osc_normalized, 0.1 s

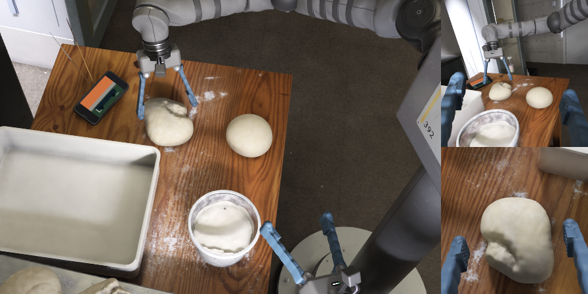R 552 -426 81, -1 41 -91, 100 1 0, 124. L 414 42 289, 5 -100 -7, -95 -2 -32, 124. Camera 743 411 1328, -20 -47 -86, -95 30 5

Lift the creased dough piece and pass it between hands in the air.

[-0.002, 0.000, -0.068, 0.000, 0.000, 0.000, -1.00, 0.000, 0.000, 0.000, 0.000, 0.000, 0.000, -1.00]
